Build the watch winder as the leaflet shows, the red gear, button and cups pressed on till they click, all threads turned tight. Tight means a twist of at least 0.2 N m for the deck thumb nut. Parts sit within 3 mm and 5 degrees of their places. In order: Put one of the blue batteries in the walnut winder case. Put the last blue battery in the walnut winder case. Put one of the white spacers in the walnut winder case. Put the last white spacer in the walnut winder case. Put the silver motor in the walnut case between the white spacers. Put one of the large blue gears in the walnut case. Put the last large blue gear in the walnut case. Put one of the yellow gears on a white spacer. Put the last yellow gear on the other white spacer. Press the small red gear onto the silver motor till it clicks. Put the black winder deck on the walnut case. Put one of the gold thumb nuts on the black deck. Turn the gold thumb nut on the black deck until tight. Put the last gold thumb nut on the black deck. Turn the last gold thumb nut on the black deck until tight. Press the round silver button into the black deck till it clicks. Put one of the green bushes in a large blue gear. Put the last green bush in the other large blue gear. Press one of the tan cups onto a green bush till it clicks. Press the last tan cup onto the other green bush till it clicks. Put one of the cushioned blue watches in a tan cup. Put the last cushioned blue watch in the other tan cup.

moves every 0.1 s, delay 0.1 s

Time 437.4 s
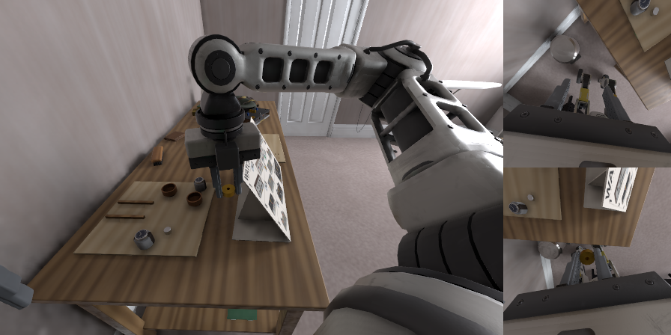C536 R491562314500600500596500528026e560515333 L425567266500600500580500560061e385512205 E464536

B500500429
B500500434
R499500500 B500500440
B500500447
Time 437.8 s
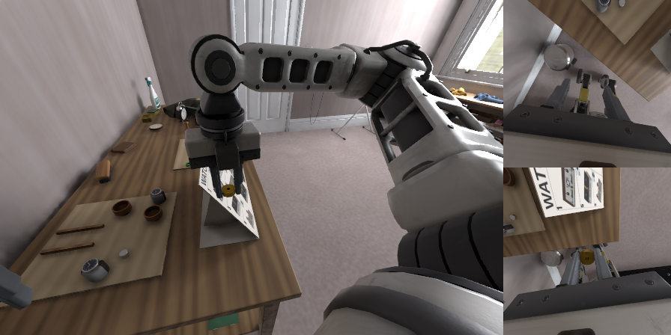C536 R491562314500600500596500528026e560515333 L425567266500600500580500560061e385512205 E464536

B500500455
B500500463
B500500472
L499500499 B500500482
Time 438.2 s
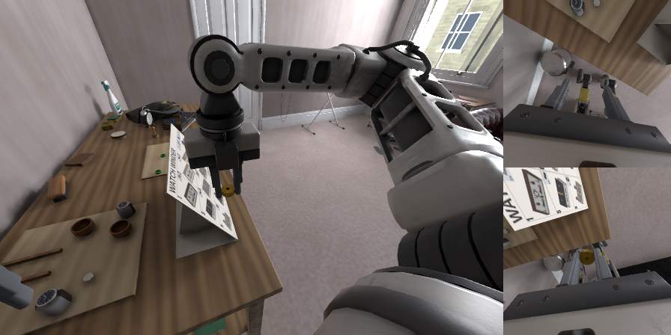C536 R491563314500600500596500528026e560515333 L425567265500600500580500560061e385512205 E464536

R499500499 B500500491
hold
hold
hold
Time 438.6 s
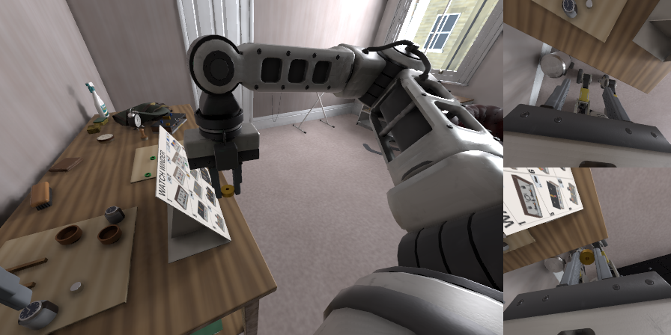C536 R491563314500600500596500528026e559515334 L424567265500600500580500560061e385512205 E464536

hold
E504501
E523502
E554505
E588508
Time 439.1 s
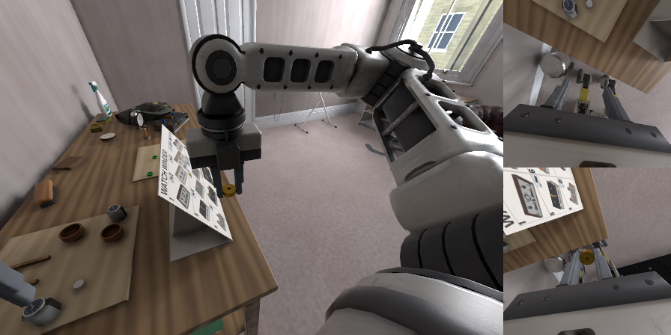C537 R493563314500600500597500525026e562515332 L425567267500600500582500558061e385512207 E465536

E613511
E621512
E610511
E583508
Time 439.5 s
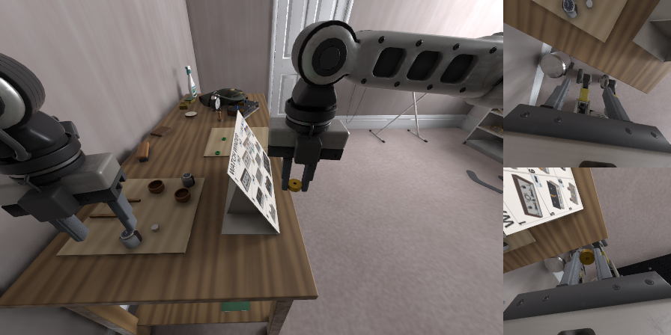C539 R528562311500600500599500484026e599514299 L448566296500600500598500519061e386512257 E489538

hold
hold
hold
hold
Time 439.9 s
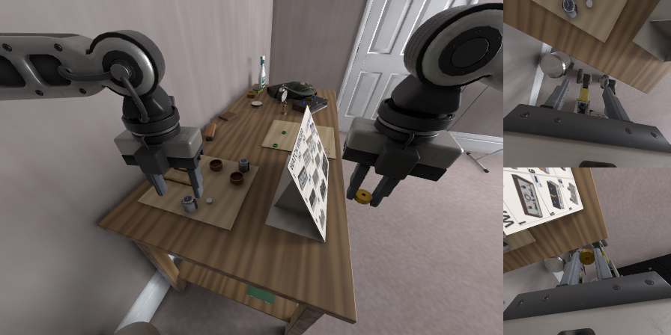C540 R550561301500600500590500457026e615513270 L469566308500600500600500491061e399511289 E506540

hold
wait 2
L499506506500500500497
L499513513
L498523524500499500497
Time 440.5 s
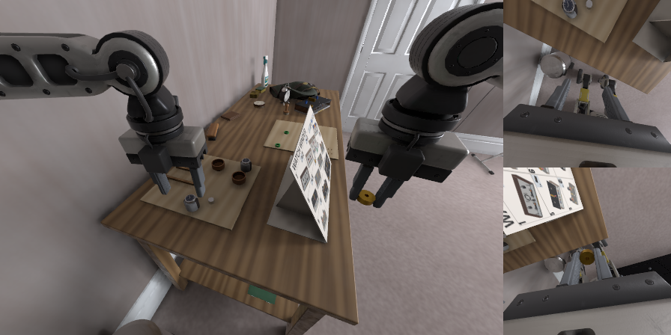C540 R551561300500600500590500456026e615513269 L469567310500600500600500490058e400511290 E506540

L498532533500498500493
L497537537
L497538539500499500496
L497538539501498500500e513515513
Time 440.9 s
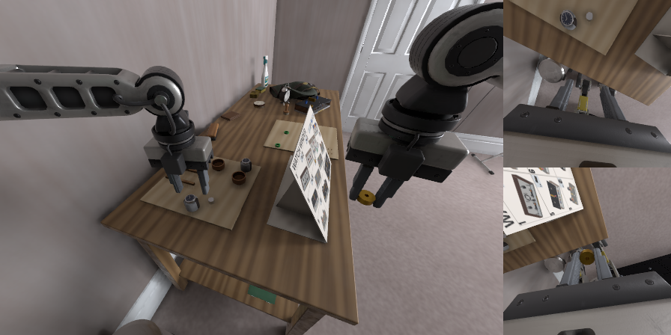C540 R551561300500600500590500456026e615513269 L468579322500600499600500492051e402518294 E506540

L497539539501498500496e515514513
L497538540
L497538540501499500495
L497539539501498500500
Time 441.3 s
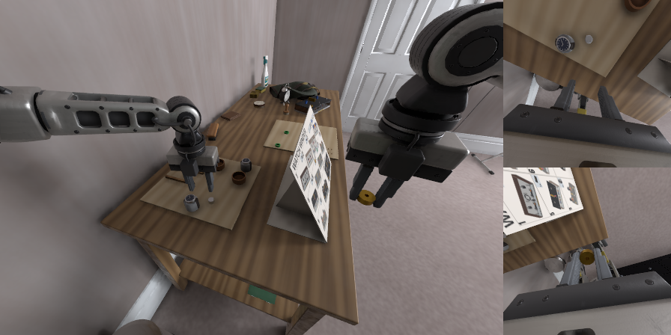C540 R551561300500600500590500456026e615513269 L467596339500600499600500494043e408525300 E506540

L497539537
L498540529501499500500
L499539519
L500530509
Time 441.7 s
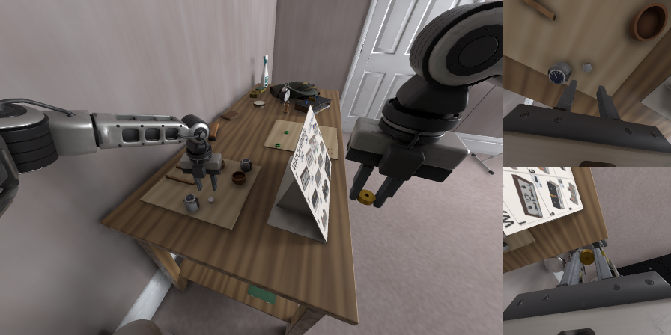C540 R551561300500600500590500456026e615513269 L466613354500600499600500496038e418535305 E506540

L500518503
L500510500
L500505499
L500503500
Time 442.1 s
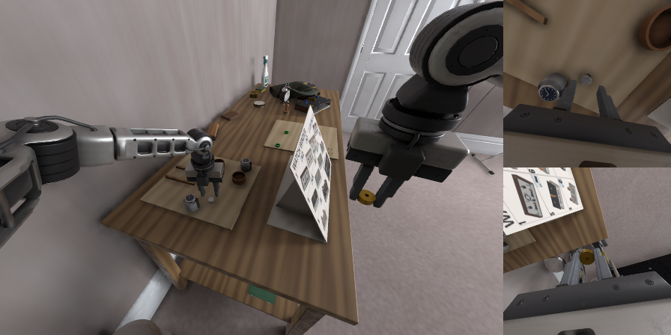C540 R551561300500600500590500456026e615513269 L465622356500600500600500496038e421540306 E506540

L500502500
hold
hold
hold
L500506501
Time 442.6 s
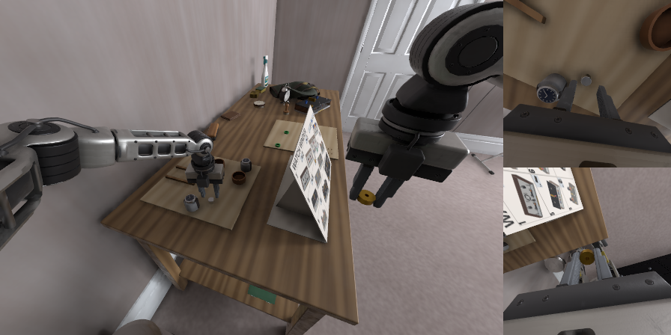C540 R551561300500600500590500456026e615513269 L465623356500600500600500496038e421541306 E506540

L499512502
L499515501
L499514501500499500500
L499514500
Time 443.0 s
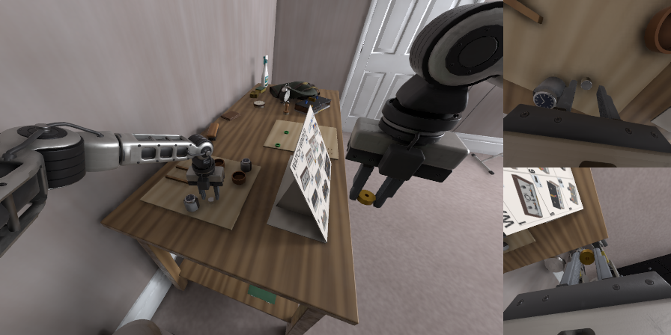C540 R551561300500600500590500456026e615513269 L465627357500600500600500496038e422543306 E506540

L500512500
L500507500
hold
hold
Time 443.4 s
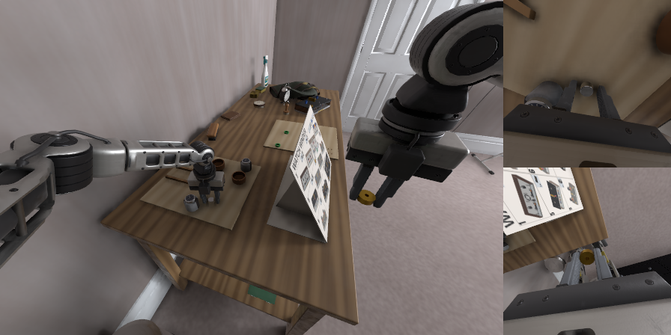C540 R551561300500600500590500456026e615513269 L465632357500600500600500497038e424546306 E506540

L500500500500500500462
hold
hold
hold
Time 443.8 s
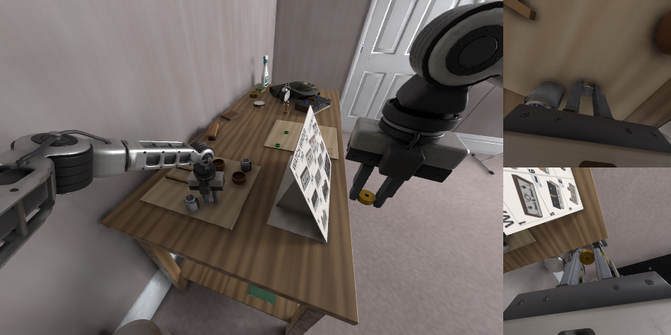C540 R551561300500600500590500456026e615513269 L465632357500600500600500497020e424546306 E506540

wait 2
L500492500
L500483498
L501471489500501500500
L502463478e480474495
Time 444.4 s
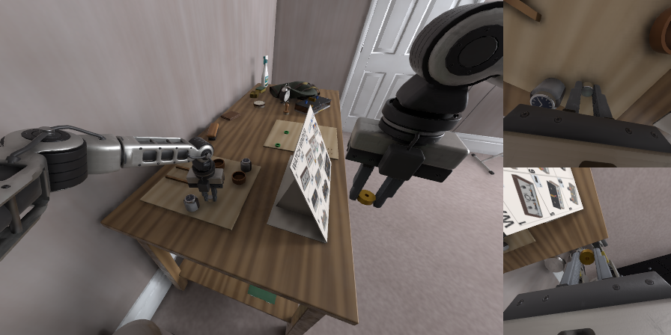C540 R551561300500600500590500456026e615513269 L465627356500600500600500497020e422544306 E506540

L502458472499501500500e477471492
Re500501500 L502458469499501500500e477473490
L502458468499502500500
L503456469
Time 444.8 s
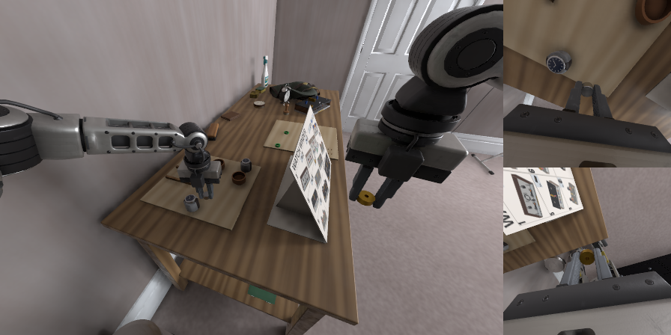C540 R551561300500600500590500456026e615513269 L466609344500600500600500495020e413533303 E506540

L503456469499501500500
L502457469499501500500
L502457469499502500500
L503456469e489479488
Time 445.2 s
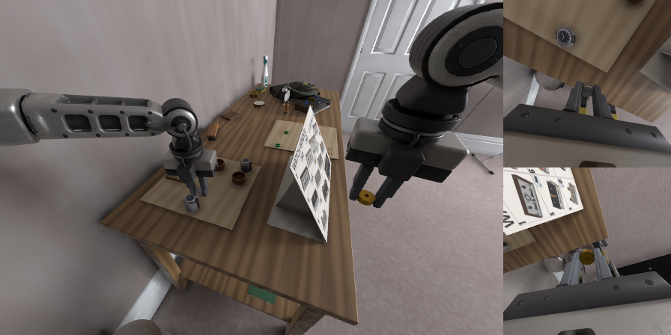C540 R551561300500600500590500456026e615513269 L467591331500600500600500493020e405524298 E506540

L503456469499501500500e491478488
L503457469499501500500e492480488
L503458470499502500500e494482489
L502461472e496483490
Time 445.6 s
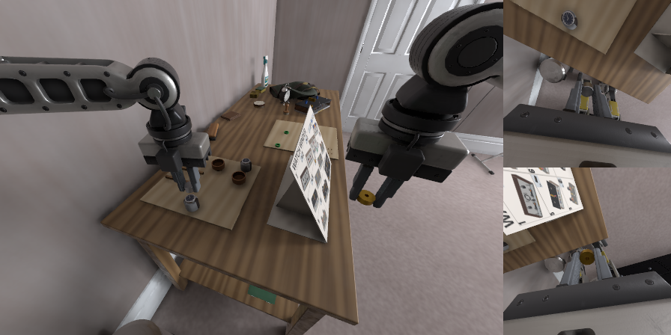C540 R551561300500600500590500456026e615513269 L468572317500600500600500491020e401515292 E506540

L502470479
L502481487
L501491494500501500500
hold
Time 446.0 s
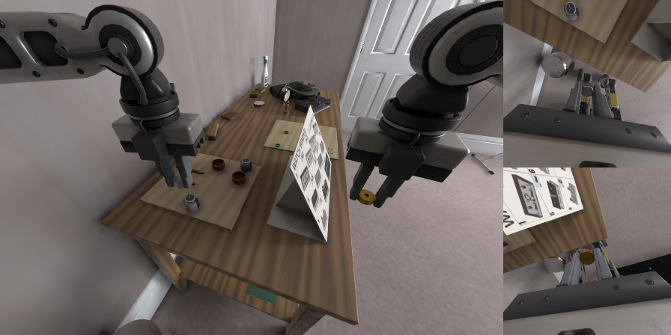C540 R551561300500600500590500456026e615513269 L469561309500600500599500490020e400509289 E506540

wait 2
B500500499
L500500500 B500500495
B500500490
B500500485
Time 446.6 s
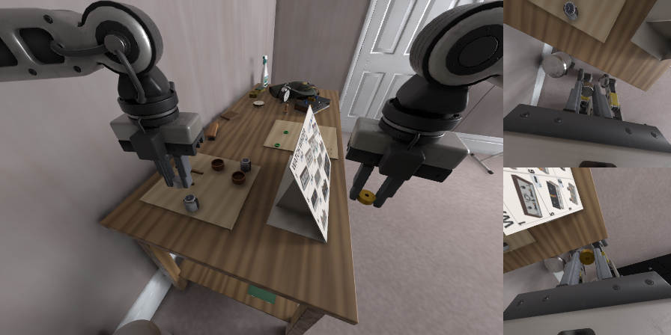C540 R551561300500600500590500456026e615513269 L469560309500600500599500489020e400509289 E506540

B500500480
B500500474
B500500469
L501500500 B500500464
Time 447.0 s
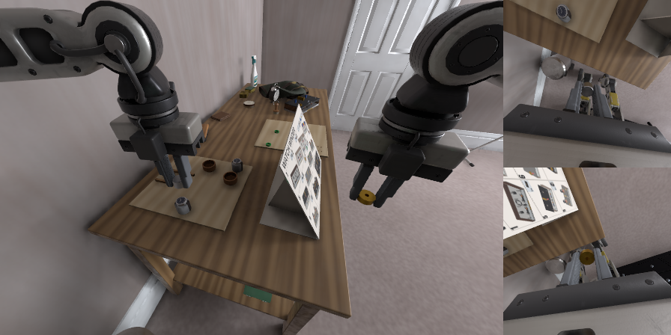C540 R551561300500600500590500456026e615513269 L469560309500600500599500489020e400509289 E506540

B500500459
R501500500 B500500455
B500500451
B500500446
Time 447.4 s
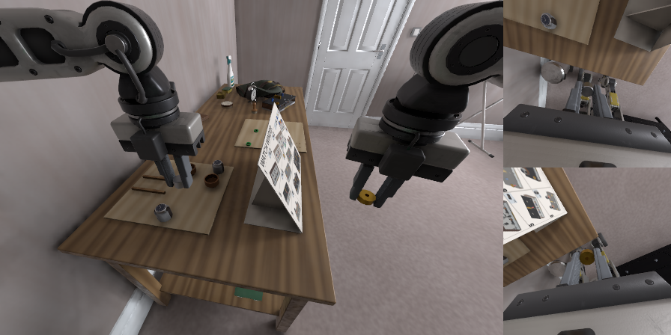C540 R551561300500600500590500456026e615513269 L469560309500600500599500489020e400509289 E506540

R500500499 B500500442
B500500438
B500500434
B500500431
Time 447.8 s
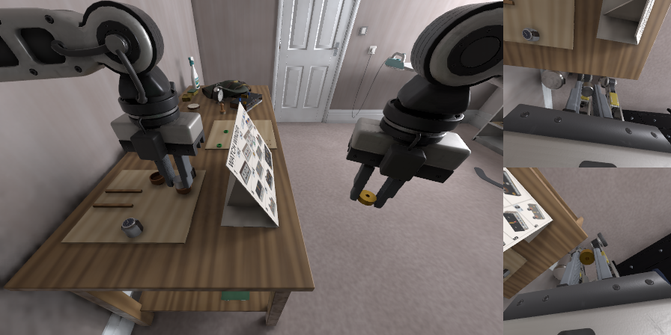C540 R551561300500600500590500456026e616513269 L469560309500600500599500489020e400509289 E506540

B500500428
B500500425
L501500500 B500500422
B500500420
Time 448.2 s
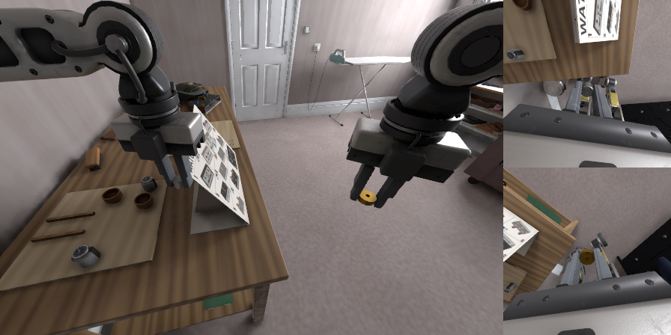C540 R551561300500600500590500456026e616513269 L469560309500600500599500489020e400509289 E506540

B500500418
B500500417
B500500416
B500500414
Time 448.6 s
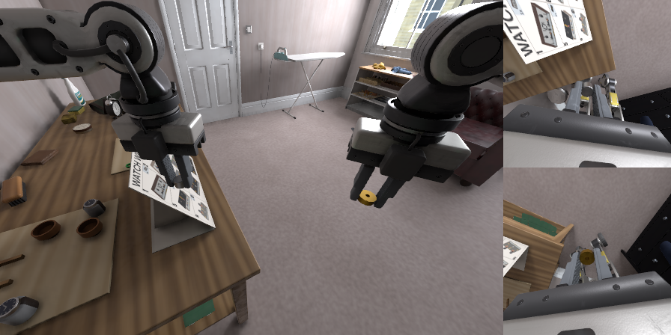C540 R551561300500600500590500456026e616513269 L469560309500600500599500489020e400509289 E506540

B500500413
B500500413
B500500413
B500500413
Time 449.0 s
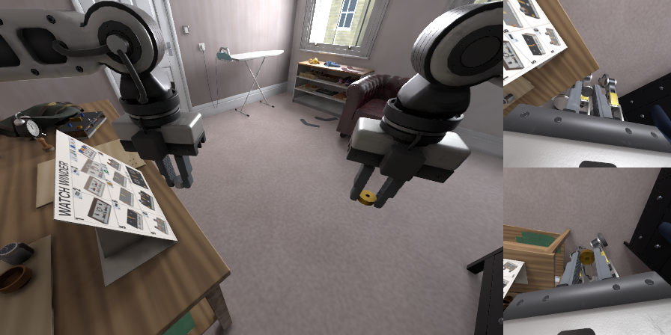C540 R551561300500600500590500456026e616513269 L469560309500600500599500489020e400509289 E506540

B500500414
B500500415
B500500416
B500500417
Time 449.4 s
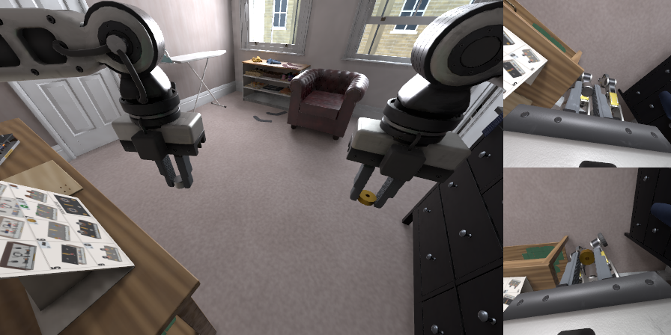C540 R551561300500600500590500456026e616513269 L469560309500600500599500489020e400509289 E506540

B500500419
B500500422
B500500424
B500500427
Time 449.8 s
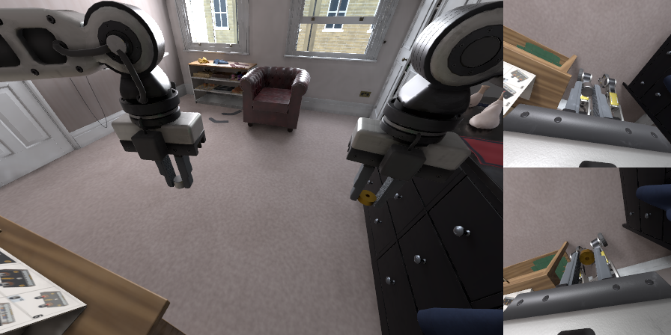C540 R551561300500600500590500456026e615513269 L469560309500600500599500489020e400509289 E506540

B500500430
B500500433
B500500436
L499500500 B500500440
